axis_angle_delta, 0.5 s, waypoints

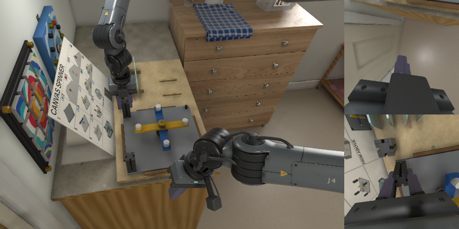R 401 -164 899, 0 0 -100, -100 0 0, 29. L 294 250 965, 37 -1 -93, -93 0 -37, 0. Base. Camera 373 506 1572, -16 -65 -74, -98 19 4

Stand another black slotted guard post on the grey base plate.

right position: 0.0 0.0 0.0; gripper: 4.3
left position: 0.0 0.0 0.0
base: 0.0 0.0 0.0
